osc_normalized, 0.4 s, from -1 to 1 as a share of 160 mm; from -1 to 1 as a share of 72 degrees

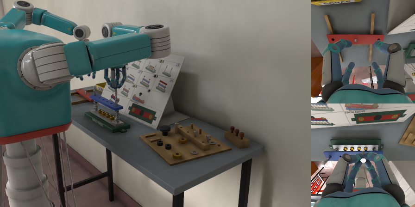R 385 -28 162, 1 0 -100, -72 -69 -1, 9, tips 0 -10 123, 11 0 123, 0 12 123, -12 0 123. L 431 335 125, 0 -1 -100, 64 -77 0, 70, tips 0 42 124, 42 0 123, 0 -42 123, -42 0 124. Base. Camera -266 -1102 506, 59 74 -32, 78 -62 -1

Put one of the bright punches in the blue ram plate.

[-0.168, 0.450, 0.021, -0.002, 0.005, 0.000, 1.00, 0.000, 0.000, 0.000, 0.000, 0.000, 0.000, 0.000, 0.000, 0.000, 0.000, 0.000, 0.000, 0.040, 0.145, -0.215, 0.000, 0.000, -0.004, -0.12, 0.000, 0.000, 0.000, 0.000, 0.000, 0.000, 0.000, 0.000, 0.000, 0.000, 0.000, 0.000, 0.000, 0.000, 0.000]
